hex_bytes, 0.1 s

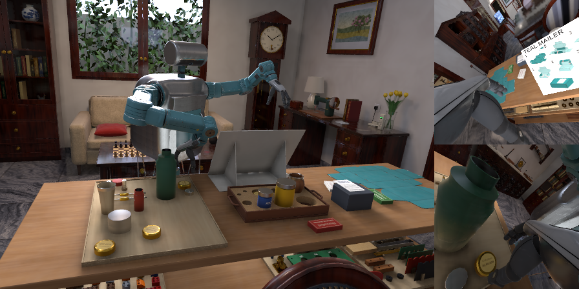R -113 468 1233, 0 100 0, -82 0 57, 75, tips 15 2 125, 24 92 126, 6 91 125. L 348 240 1695, 0 100 0, -73 0 68, 96, tips 15 12 123, 23 -106 124, 6 -106 125. Base. Camera 1391, 2 28 96, 100 -6 0

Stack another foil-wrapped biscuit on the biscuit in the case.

803804867800800800389800800800800800800800800800800800800800800800000800800800800800800800800800800800800
